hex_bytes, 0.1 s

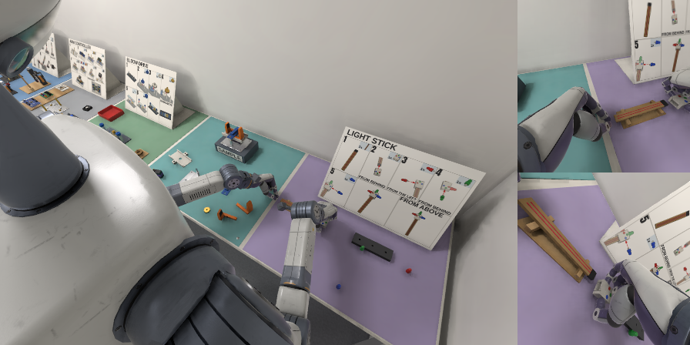R 207 799 423, 28 95 -17, 51 1 86, 15, tips 17 25 107, 18 66 108, 6 45 63, -10 42 56, -22 42 51. L 32 776 540, 47 82 -31, -54 0 -84, 0, tips 14 -38 124, 19 -49 125, 6 -44 68, -10 -41 61, -21 -40 55. Base. Camera 810, -4 76 65, 100 5 0

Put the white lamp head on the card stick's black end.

81E8128048077F1813FFB8008008008008008008008008008008008008008008008017FE82E800800800FFF800800800800800800800800800800800800800800800800800800
